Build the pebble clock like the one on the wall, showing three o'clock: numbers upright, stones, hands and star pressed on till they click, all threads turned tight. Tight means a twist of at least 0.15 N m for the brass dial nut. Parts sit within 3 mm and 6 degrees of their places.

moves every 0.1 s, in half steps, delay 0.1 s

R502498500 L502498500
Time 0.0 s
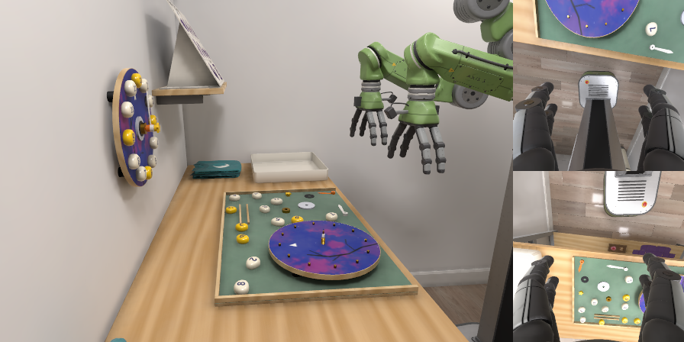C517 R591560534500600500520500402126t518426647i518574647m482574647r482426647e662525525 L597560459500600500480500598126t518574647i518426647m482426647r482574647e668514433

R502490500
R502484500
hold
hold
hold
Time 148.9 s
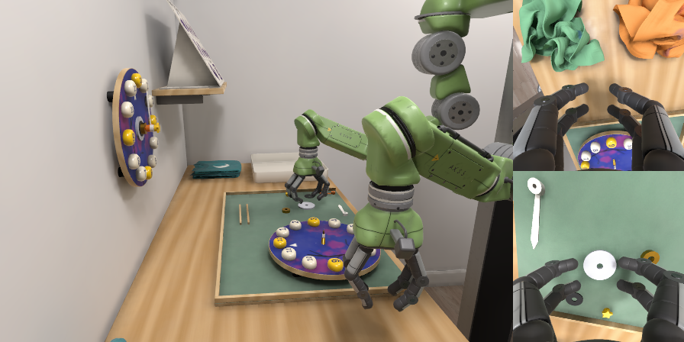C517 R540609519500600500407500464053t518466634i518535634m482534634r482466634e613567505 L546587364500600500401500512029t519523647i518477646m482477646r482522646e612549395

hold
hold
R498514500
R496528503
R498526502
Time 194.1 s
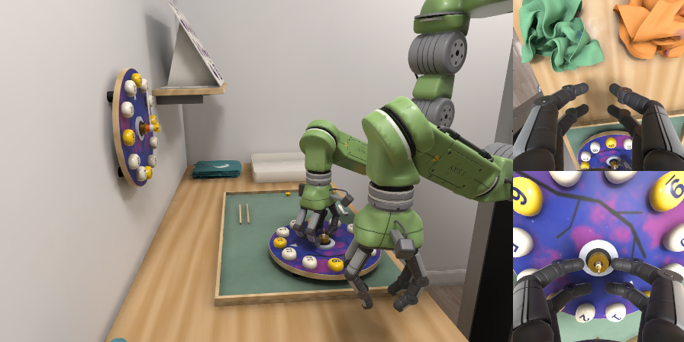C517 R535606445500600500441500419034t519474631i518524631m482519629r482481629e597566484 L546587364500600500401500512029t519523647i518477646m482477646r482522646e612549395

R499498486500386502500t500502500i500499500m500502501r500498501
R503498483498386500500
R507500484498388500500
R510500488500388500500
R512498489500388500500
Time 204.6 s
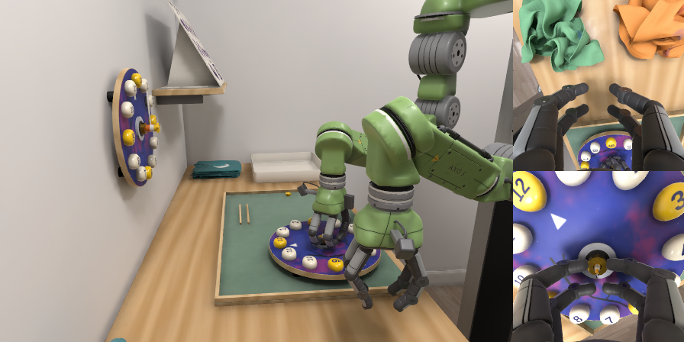C517 R542606439500600500576500565020t518481630i518517630m482512628r482490628e601559484 L546587364500600500401500512029t519523647i518477646m482477646r482522646e612549395

R485498495500614500500t500508498i500489496m500495499r500505499
R484498499500614500500
R482498504500614500500m500497500r500503500
R483500508500612500500i500488495
R486500511500612502500
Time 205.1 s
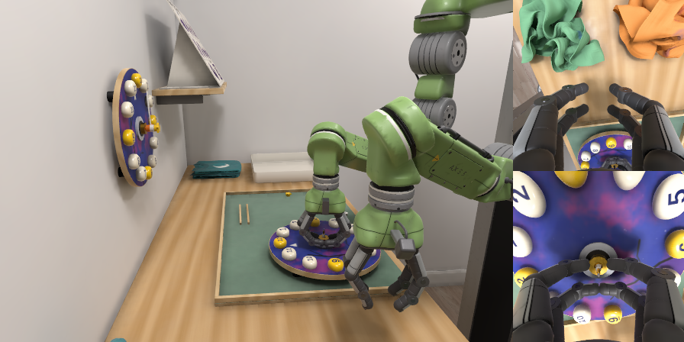C517 R537606438501600500593499463020t518483631i518518631m482508627r482494627e597563482 L546587364500600500401500512029t519523647i518477646m482477646r482522646e612549395

R487500515500614502500
R489500517500614500500t500504498i500489495m500501500r500499500
R493500518500612500500m500502501r500498501
R496500521500612500500t500503498i500491496
R500500522500614500500
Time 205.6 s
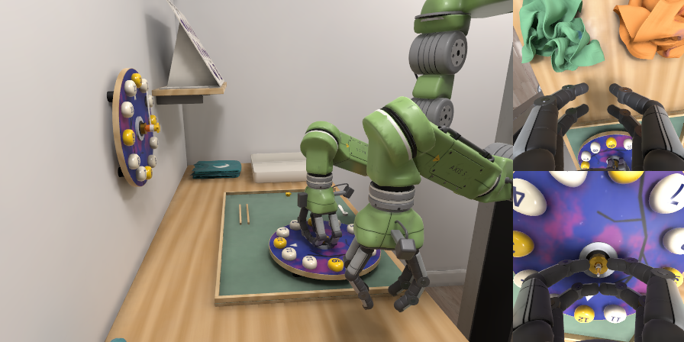C517 R535606441500600500522500403020t518482631i518518631m482508627r482493627e596565483 L546587363500600500401500512029t519523647i518477646m482477646r482522646e612549395

R504500522500614500500t500504498i500489495
R506500521500614500500t500505498i500488494m500498499r500502499
R510500518500614500500i500487494
R513500516500614500500t500506497
R517500513500614500500
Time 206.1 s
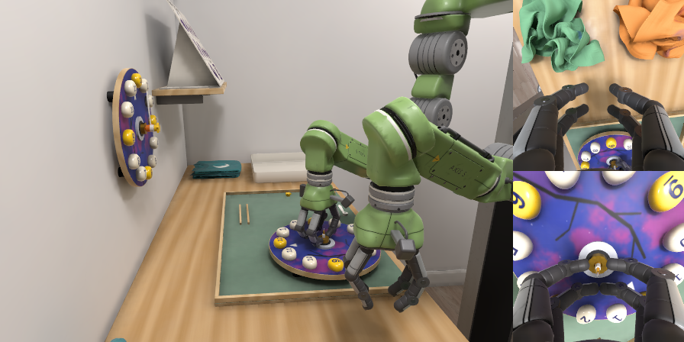C517 R536606445500600500418500443020t518482631i518517631m482508627r482493627e598570485 L546587363500600500401500512029t519523647i518477646m482477646r482522646e612549395

R517500511500606500500i500489495
R512500508500566500500
R505500505500522500500t500506498
Rm500501500
Ri500490495r500499500
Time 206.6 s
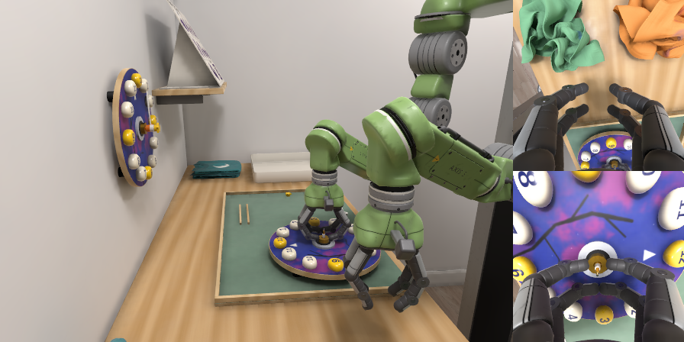C517 R539606446500600500400500502020t518481631i518517631m482508627r482493627e599572485 L546587363500600500401500512029t519523647i518477646m482477646r482522646e612549395

Rt500504498i500492497
R502500508500494500500t500501499i500497499m500499500r500500501
R500500508500490500500t500499500i500501500m500499500r500499500
R499500506500484500500t500499500i500501500m500501500
R499500504500474500500t500499500i500502500m500502500r500498500
R494500501500450500500t500498500i500502500m500503500r500497500
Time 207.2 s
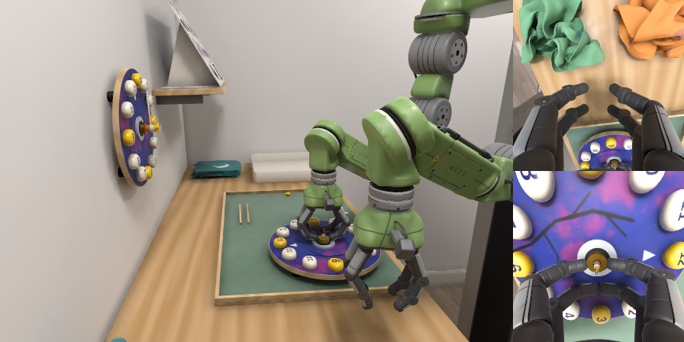C517 R538606447500600500400500493023t518479632i518519631m482509627r482492627e599571486 L546587364500600500401500512029t519523647i518477646m482477646r482522646e612549395

R491498498500424500500t500495500i500506500m500508501r500492501
R491498496500412500500t500494499i500506499m500511502r500488502
R491500494500418500500t500498499m500510502r500489502
R495498497500448500500t500502499i500500499m500507502r500493502
Ri500499500r500496502
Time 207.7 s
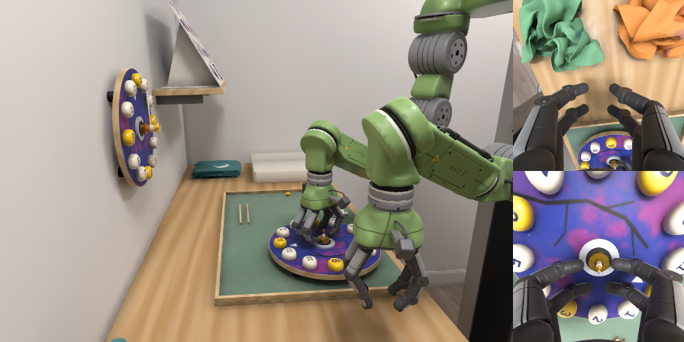C517 R535606446500600500427500432034t518474631i518525630m482520629r482480629e597569485 L546587364500600500401500512029t519523647i518477646m482477646r482522646e612549395

Rm500502501r500498501
hold
Rt501504500i500498500m500498501r500503500
R502500502498508500500t501505500i500495500m500496500r500505500
R503500504498516500500m500495500
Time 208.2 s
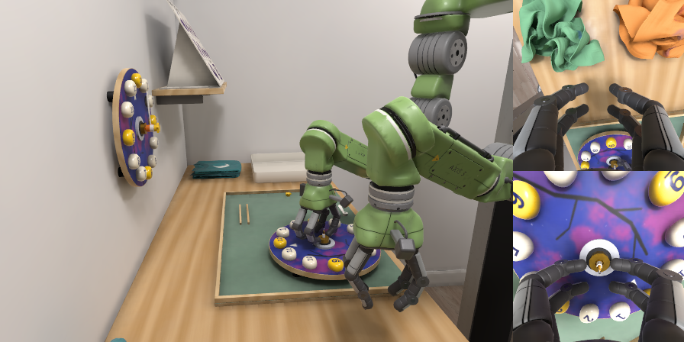C517 R536606446500600500429500430028t518479630i518523630m482522631r482479630e597569485 L546587364500600500401500512029t519523647i518477646m482477646r482522646e612549395

R503498504500516500500t500503500i500495500m500495500r500505500
R505498503500514500500i500501500m500495500r500505500
R505498503500516500500t500499499i500498499m500499499r500501499
R505500505500524500500t500501498i500494497m500497498r500503498
R507500505500548500500t500503497i500490495m500494496r500506496
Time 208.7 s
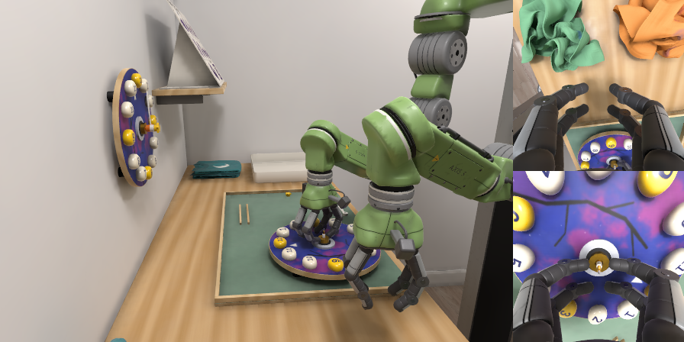C517 R536606446500600500418500443024t519481630i518521631m482516630r482485630e597570485 L546587364500600500401500512029t519523647i518477646m482477646r482522646e612549395

R511500506500570500500t500504498i500490495r500507496
R515498505500580500500t500506498i500489496m500494497r500507497
R515498503500582500500t500507498m500496499r500504499
R515500501500582500500
R512500500500578500500
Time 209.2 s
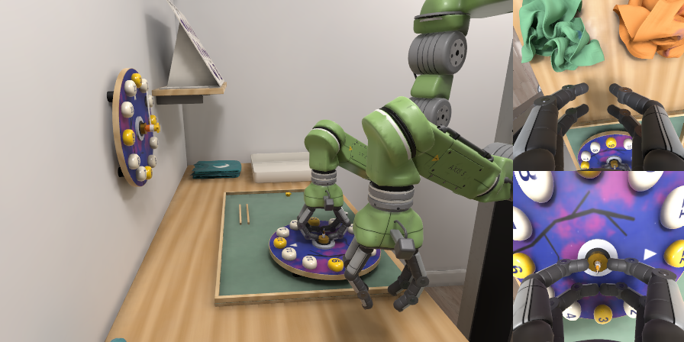C517 R539606447500600500400500507021t519481630i518518630m482508626r482493626e599572486 L546587364500600500401500512029t519523647i518477646m482477646r482522646e612549395

R508500498500548500500
hold
R500500502500502500500
hold
Rt500505498i500493497
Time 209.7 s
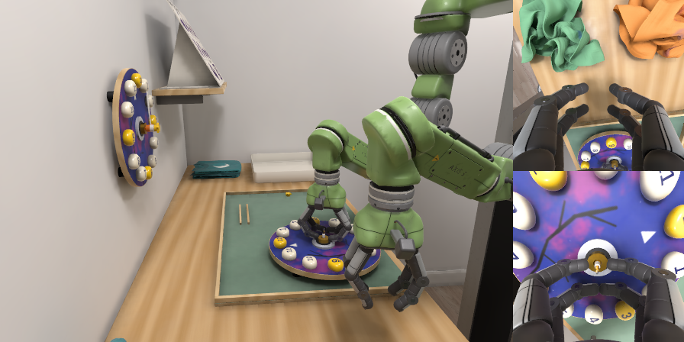C517 R541606447500600499407501536021t519481630i518518630m482508626r482493626e600572486 L546587364500600500401500512029t519523647i518477646m482477646r482522646e612549395

R498498500502494502500t500502499i500497499
R496498499500490502500t500499500i500501500m500501500r500499500
R496498499500484500500t500499500m500502500r500498500
R496500501500474500500t500498500i500502500m500503500r500497500
R492500502500440500500t500498500i500503500m500503500r500497500
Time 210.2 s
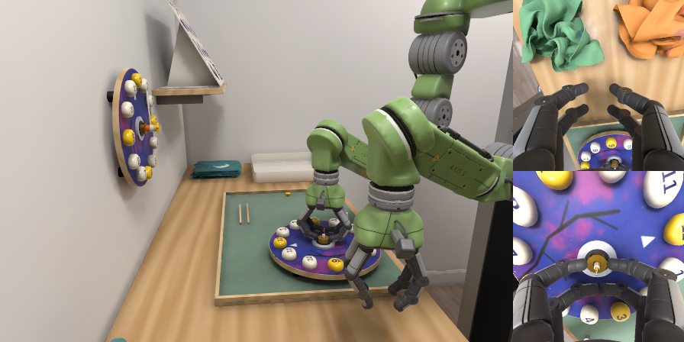C517 R540606446500600500404500527024t519479631i518519630m482509626r482492626e600571486 L546587364500600500401500512029t519523647i518477646m482477646r482522646e612549395

R486500503500404500500t500495499i500506500m500508501r500492501
R484498501500390500500t500497500i500504500m500510503r500489503
R487498497500388500500t499500500i500501500m500510503r500490503
R488498492500386502500t500502500m500507503r500493503
R489498488500386502500r500496502
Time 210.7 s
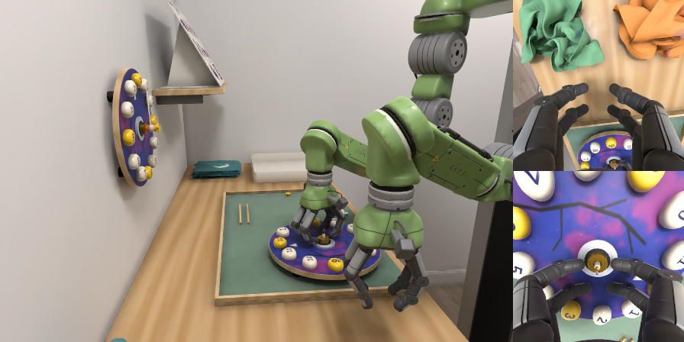C517 R536606446500600500420500439032t518476630i518524631m482520629r482480629e598569485 L546587364500600500401500512029t519523647i518477646m482477646r482522646e612549395

R493498485500388500500t500501500
R495498487500388500500
R499498486500386500500
R505500485500386500500r500499500
R509498486498388500500
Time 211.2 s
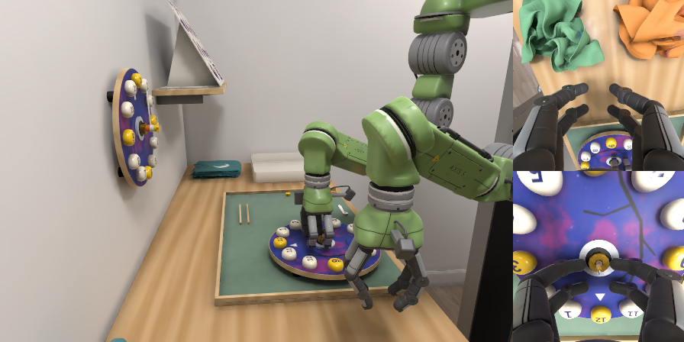C517 R534606441500600500516500401030t518477630i518523630m482522630r482478630e596565483 L546587364500600500401500512029t519523647i518477646m482477646r482522646e612549395

R510498488498388500500
R512500489500386500500
R514498491500386500500
R517498494500388500500
R518498498500388500500
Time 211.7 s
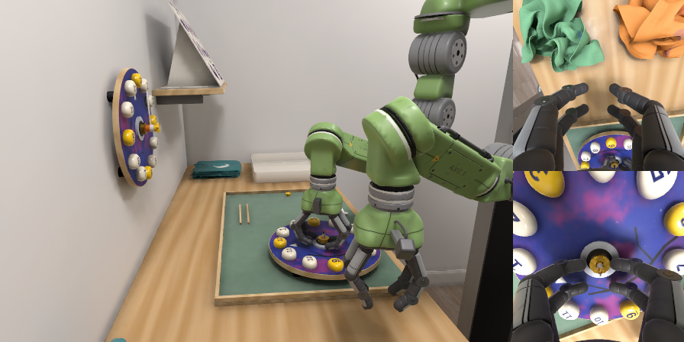C517 R537606438500600500598500478030t518477630i518523631m482522630r482477630e598561482 L546587363500600500401500512029t519523647i518477646m482477646r482522646e612549395

R519500502500386500500
R520500506500386500500
R518498511500386500500
R515498513498388500500
R511500516500388500500
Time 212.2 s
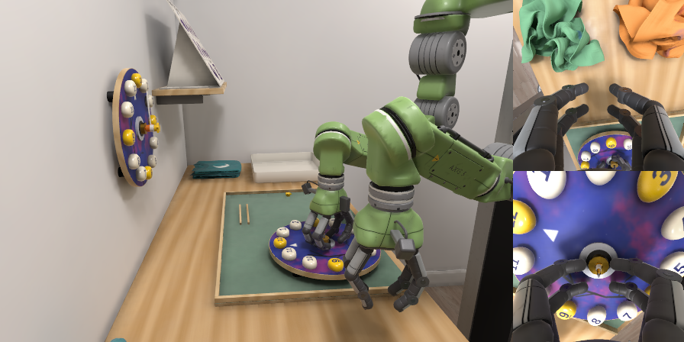C517 R542606439500600500565500576030t518477630i518523631m482522630r482477630e602558485 L546587364500600500401500512029t519523647i518477646m482477646r482522646e612549395

R509500516500388500500
R506498517500386500500
R502498518500394500500
R502498512500434500500
R501500506500478500500
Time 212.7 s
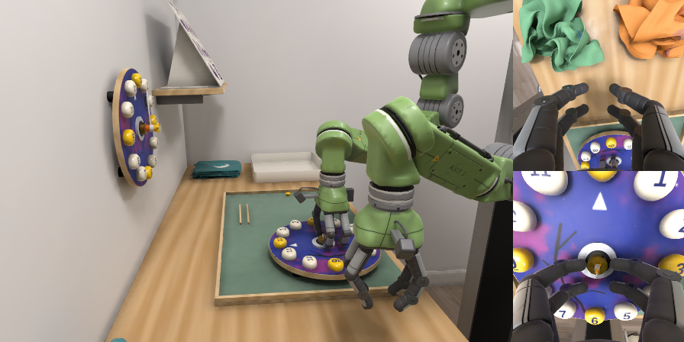C517 R543606443500600500479500598030t518477630i518523631m482522630r482477630e605555488 L546587364500600500401500512029t519523647i518477646m482477646r482522646e612549395

R502500502
hold
Re505474503
Re505474503
hold
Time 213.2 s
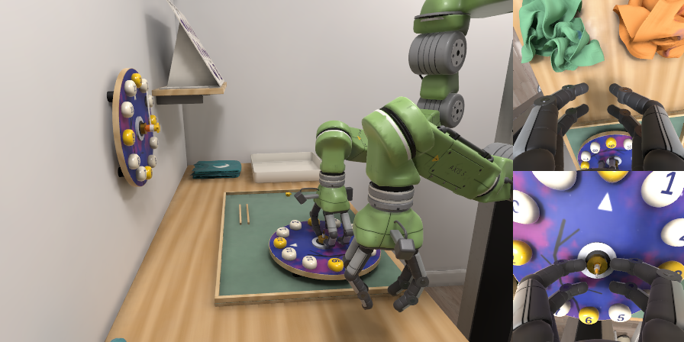C517 R543606443500600500477500597030t518477630i518523631m482522630r482477630e605554488 L546587364500600500401500512029t519523647i518477646m482477646r482522646e612549395

hold
R502500500500508500500t500505500i500495500m500495500r500505500
R502500500500514500500
R502498500500516500500i500495500r500505500
R500498500500516500500t500498500i500499500m500495500r500505500
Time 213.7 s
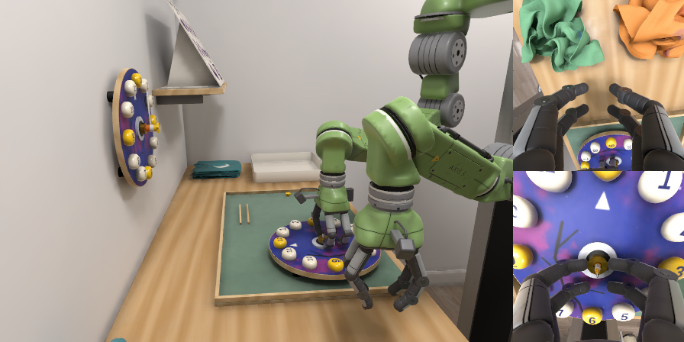C517 R543606443500600500484500599023t518480631i518520631m482519630r482481630e605552488 L546587364500600500401500512029t519523647i518477646m482477646r482522646e612549395

R500498500498516502500t500499499m500499500r500501500
R502498498498524502500t500502499i500495498m500497499r500503499
R503500493500556500500t500505498i500492496m500495497r500505497
R500500488500588500500t500506497i500490495m500493496r500508496
R495500487500602500500r500506497
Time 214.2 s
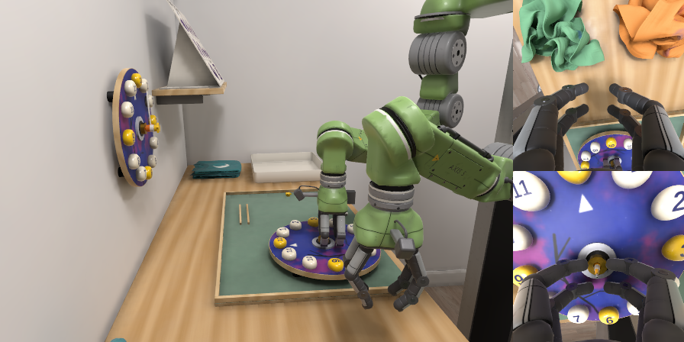C517 R543606441500600500520500598021t518480630i518517630m482513629r482486629e604554487 L546586364500600500401500512029t519523647i518477646m482477646r482522646e612549395

R493500487500604500500t500507497i500490496m500495498r500505498
R489498488500606500500t500507498
R488498490498606500500t500506498
R485500495500604500500m500499500r500501500e486504491
R485500497500604500500
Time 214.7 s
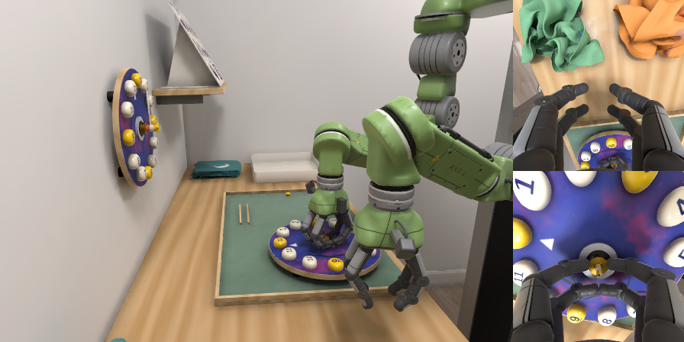C517 R540606438500600500593500536020t518482630i518518630m482507626r482492626e601558484 L546587364500600500401500512029t519523647i518477646m482477646r482522646e612549395

R484500499500604500500
R482500504500606500500
R483500508500606500500
R484500509500606502500
R486500513500604502500
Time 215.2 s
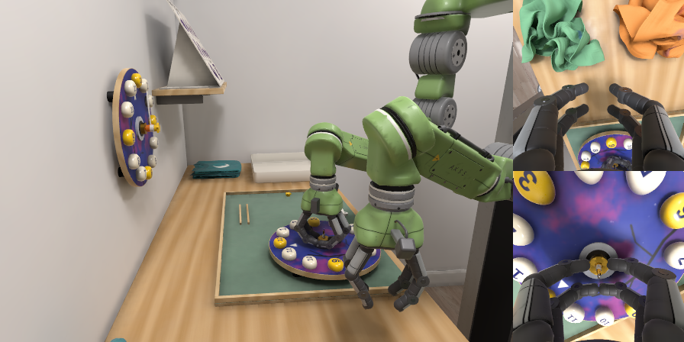C517 R536607438500600500580500440020t518482630i518518630m482507626r482492626e597560482 L546586364500600500401500512029t519523647i518477646m482477646r482522646e612549395

R489500515500604500500
R491500516500604500500
R494500520500604500500
R498500519500606500500
R502500518500598500500
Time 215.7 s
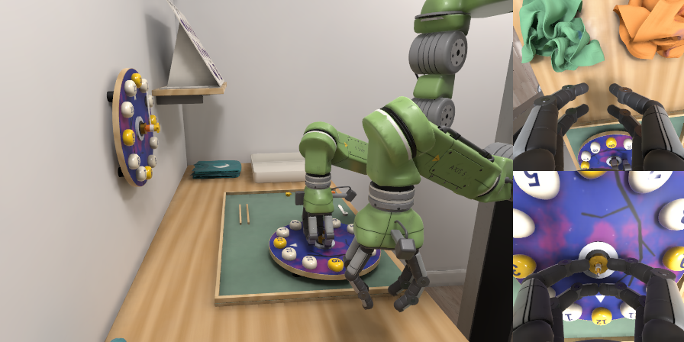C517 R534607442500600500483500401020t518482630i518518630m482507626r482492626e596564484 L546587363500600500401500512029t519523647i518477646m482477646r482522646e612549395

R501498514500560500500
R500500508500522500500
R499500504
hold
Rt500508497i500486494m500497499r500503499
R499500504500502500500t500514492i500478487m500489493r500511493
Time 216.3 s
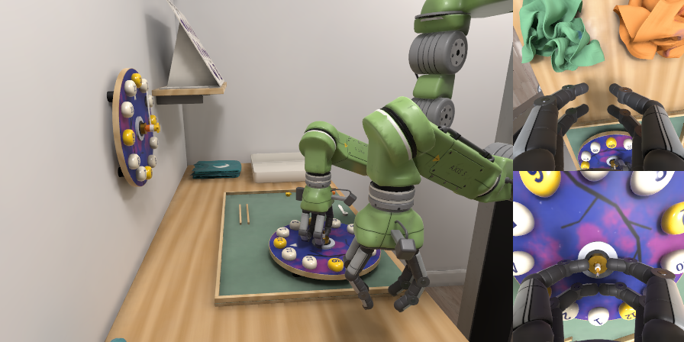C517 R535607443500600500457500410020t518482630i518517630m482507626r482492626e597565484 L546587363500600500401500512029t519523647i518477646m482477646r482522646e612549395

R499502506500506500500t500519488i500471480m500482487r500518487
R499502506500514500500
R500500508500522500500t500522487i500468478m500481487r500519486
R502500510500528500500t501522487i500469479r500519487
R502502510502530502500i500468478
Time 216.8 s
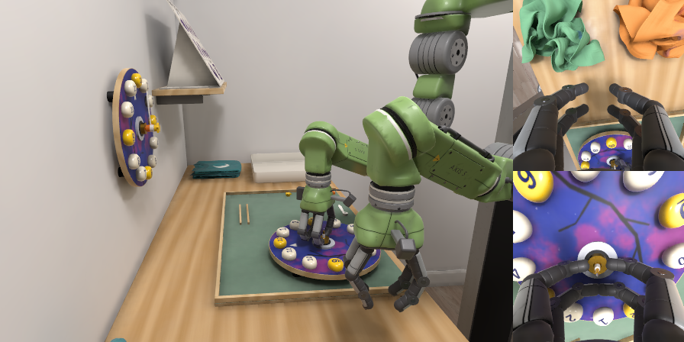C517 R535607444500600499445500416019t517482630i518517631m482505626r482494626e597566485 L546587363500600500401500512029t519523647i518477646m482477646r482522646e612549395

R502502508502532500500
R504502507500530500500
R503502505500518500500
hold
hold
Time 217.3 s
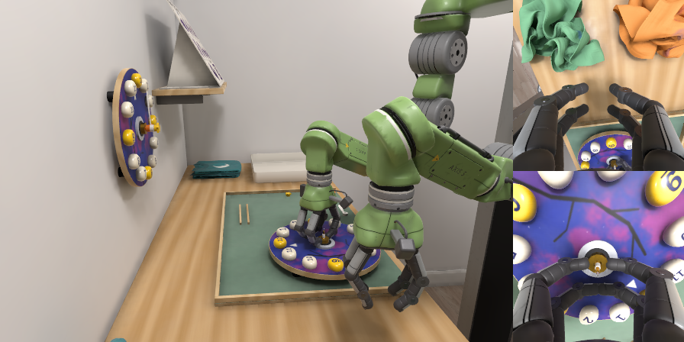C517 R535607445500600500427500431019t520482631i518517631m482505626r482494627e598567485 L546587364500600500401500512029t519523647i518477646m482477646r482522646e612549395

R503502505500514500500
R503502505500528500500
R505502505500532500500
R505502505500532500500
R505502505500534498500
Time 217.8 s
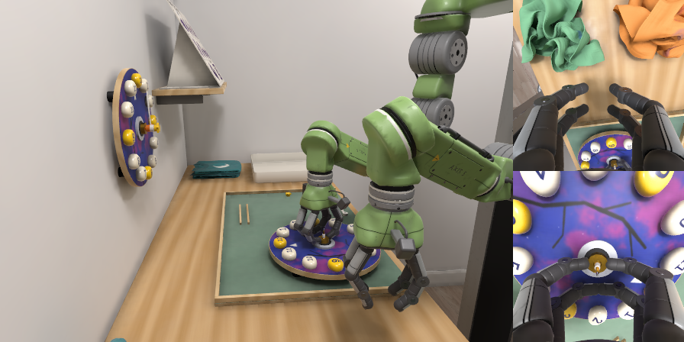C517 R536606446500600500417500445019t520482631i518517631m482505626r482494627e598568485 L546587364500600500401500512029t519523647i518477646m482477646r482522646e612549395

R505502505500532498500
R503502504500518500500
hold
hold
R503502504500516500500
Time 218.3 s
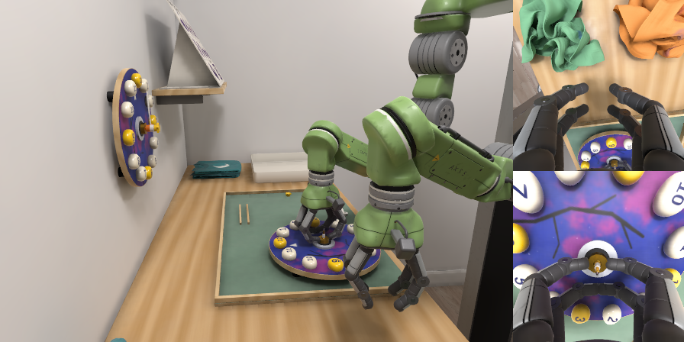C517 R537607446500600500407500463019t520482631i518517631m482505626r482494627e598569486 L546587364500600500401500512029t519523647i518477646m482477646r482522646e612549395

R505502503500530500500
R505502503500532500500
R505502503500530500500
R504502501500520500500i501468478m500481486
Ri501468478
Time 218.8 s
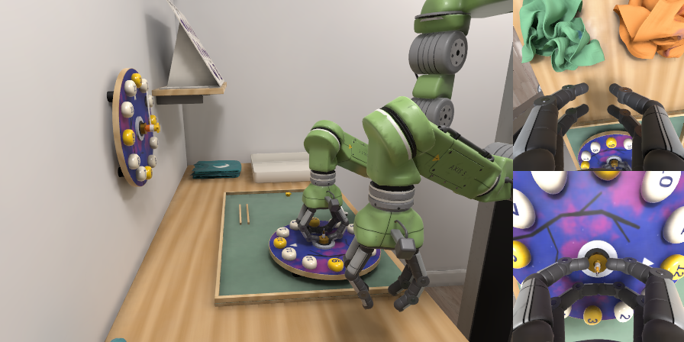C517 R538607446500600500401500487019t520482631i518517631m482505626r482494627e599570486 L546586364500600500401500512029t519523647i518477646m482477646r482522646e612549395

R500502502i502468477
Ri502468477r500520485
R500502502502502500500i502468477
R502502502502514500500i502468477
R504504501500528500500i502468477
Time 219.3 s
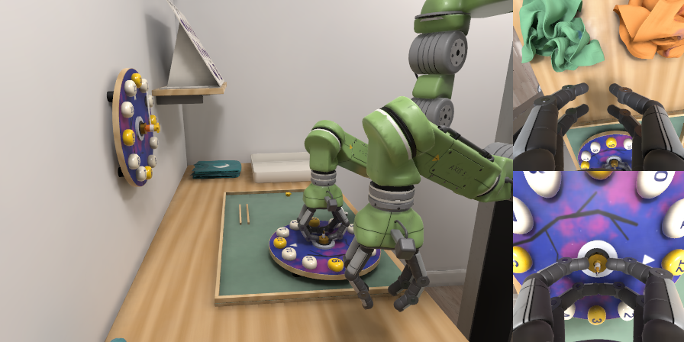C517 R538607446500600500400500493019t520482631i518517631m482505627r482494627e599570486 L546586364500600500401500512029t519523647i518477646m482477646r482522646e612549395

R506504501500534500500i502468477
R506504501500532498500i502468477
R504504499500520498500i502468477
Ri502468477
R500502500t498523485i502468477
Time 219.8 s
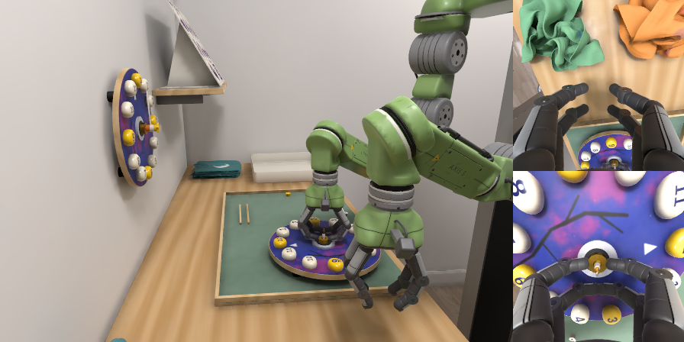C517 R539607446500600500401500515019t520482631i518517631m482505627r482494627e600571486 L546586364500600500401500512029t519523647i518477646m482477646r482522646e612549395

Ri502468477
Ri502469477
R503502504500508500500i502469478
R505502503500520500500t502523486i502469478
R507504503502530500500i502469478
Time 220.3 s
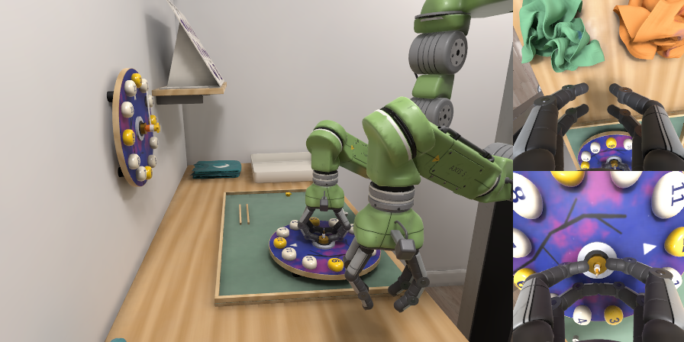C517 R539607446500600499402500520019t516481631i518517631m482505627r482494627e600571486 L546587363500600500401500512029t519523647i518477646m482477646r482522646e612549395

R506504501502532500500i502469477
R504504501502524500500i502468477
Rt502522485i502468477
Ri502468477
Ri502468477
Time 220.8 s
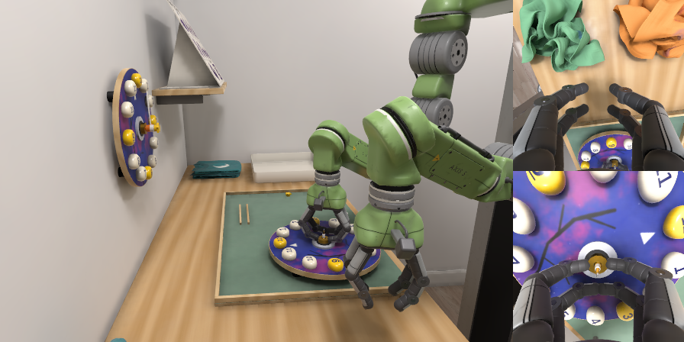C517 R540606446500600500408500538019t519482631i518517632m482505627r482494627e600571486 L546586364500600500401500512029t519523647i518477646m482477646r482522646e612549395

Ri502469479r500519486
R498502502500498500500t499511494i501483492m500490494r500510494
R499498504500494500500t499500500i500499500m500499500r500501500
R499498504500488500500t499499500i500501500m500501500r500499500
R499498504500482500500t500499500i500502500m500502500r500498500
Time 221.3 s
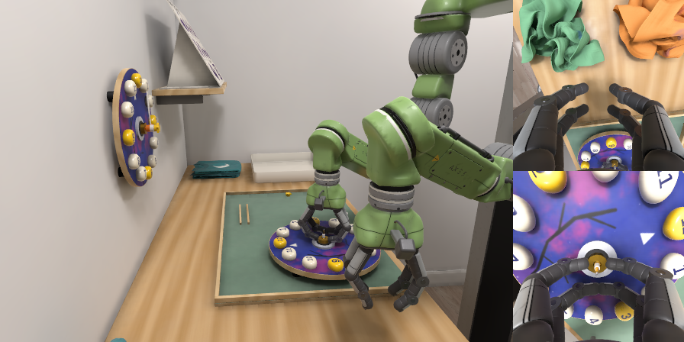C517 R540606446500600500406500535021t519480632i518517632m482506627r482494628e600571486 L546587363500600500401500512029t519523647i518477646m482477646r482522646e612549395

R497500505500462500500t500499500i500502500m500502500
R493500504500432500500t500497500i500503500m500503500r500497500
R488500502500414500500t500493499i500506499m500512501r500488501
R488500500500410500500t499493499i500506498m500513502r500487502
R487498498500410500500t499497499i500504498m500511502r500489502
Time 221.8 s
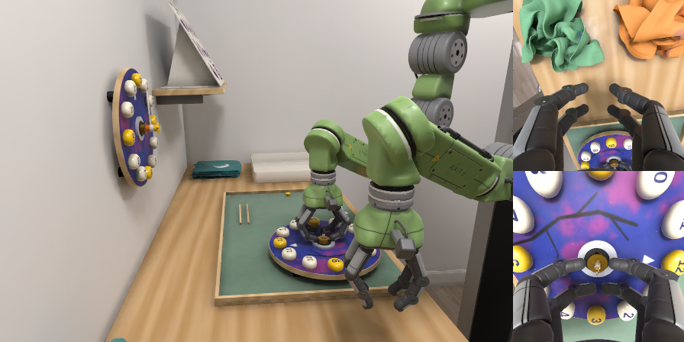C517 R537606446500600500404500472034t519473631i518523631m482516628r482483629e599569486 L546587364500600500401500512029t519523647i518477646m482477646r482522646e612549395

R489498494500410500500t499502500i500500499m500506502r500494502
R492498491500410500500t500504500m500503502
R494498491500410502500t500504500m500502501
R495498495500434502500
R498498498500472500500r500499500
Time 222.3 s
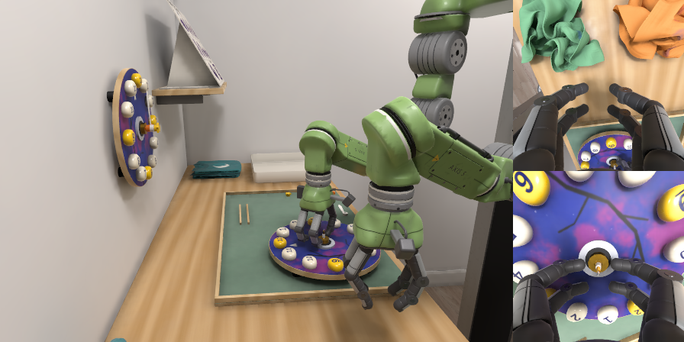C517 R535606444500600500449500414031t518476631i518524630m482522630r482478630e597566484 L546587364500600500401500512029t519523647i518477646m482477646r482522646e612549395

Re502490502
hold
hold
hold
Rt500505500i500496501m500495500r500505500
R502500502500502500500
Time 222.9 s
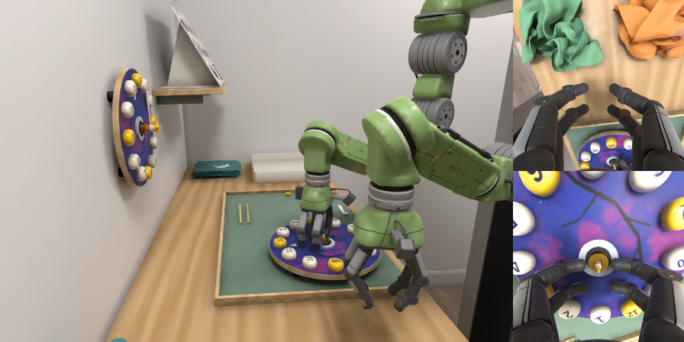C517 R534606444500600500455500411030t518477631i518523630m482523630r482477631e597565484 L546587364500600500401500512029t519523647i518477646m482477646r482522646e612549395

Ri500495500m500495500r500505500
R502498502500502500500t501500500i500495500m500495500r500505500
R502498502500504500500t500498500i500499500m500495500r500505500
R503500504500506500500m500495500r500505500
R503502505500512500500i500500499m500495500r500505500
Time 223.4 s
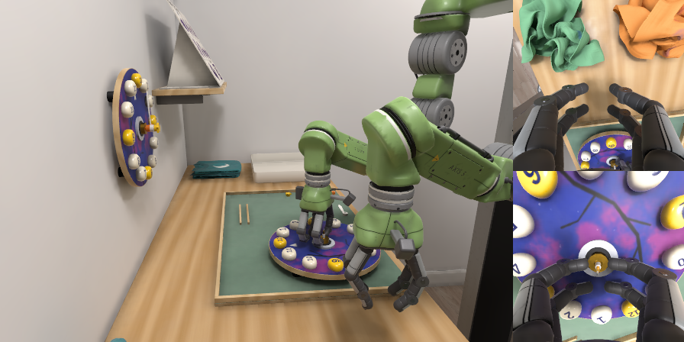C517 R535606444500600500452500412024t519480631i518520631m482515631r482485631e597565484 L546587364500600500401500512029t519523647i518477646m482477646r482522646e612549395

R503504505498520500500t500504498i500494497m500496498r500504498
R503502505498528502500t500512494i500482491m500486491r500514491
R506502507500532500500t500518489i500473483m500478483r500522483
R506500507500532500500t500519489i500471481m500479484r500521484
R505500505500532500500t500521488i500469480m500480486r500521486
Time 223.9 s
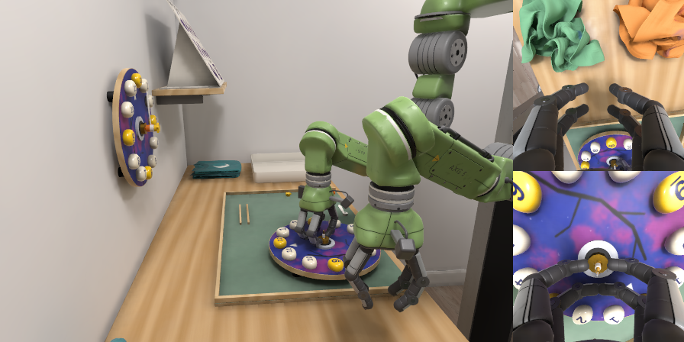C517 R535607445500600500433500425021t518482630i518519630m482506626r482493626e597567485 L546587364500600500401500512029t519523647i518477646m482477646r482522646e612549395

R505500503500520500500
Rr500520486
Rm500480485
hold
R502502502500504500500
R504502501500516500500
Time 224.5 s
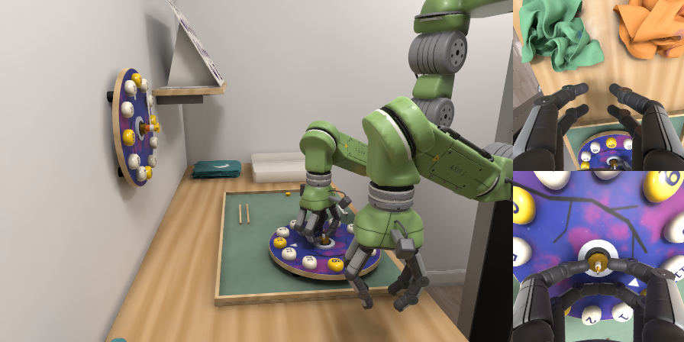C517 R536607445500600500425500434020t517482631i518518631m482506627r482495627e598567485 L546587364500600500401500512029t519523647i518477646m482477646r482522646e612549395

R508502500500526502500
R510502500500532502500
R510502500502532500500
R507502496502520500500
R507502494500508500500
